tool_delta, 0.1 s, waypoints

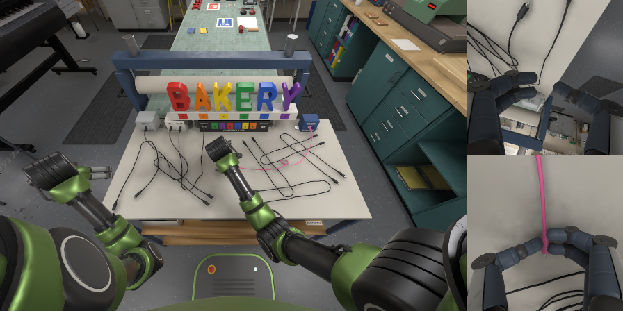R -53 718 444, -7 100 1, -17 0 -98, 4, tips 0 -11 127, 12 10 129, -12 9 130. L -487 586 319, 12 87 48, -98 19 -10, 21, tips 0 20 130, 12 -18 131, -12 -18 131. Base. Head 0 55. Camera 717, 0 82 57, 100 0 0

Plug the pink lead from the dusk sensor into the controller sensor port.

R499499498500501499496t500502499i500498500m500498499 L500500500500500500499t500500500i500500500m500499500 B500500500
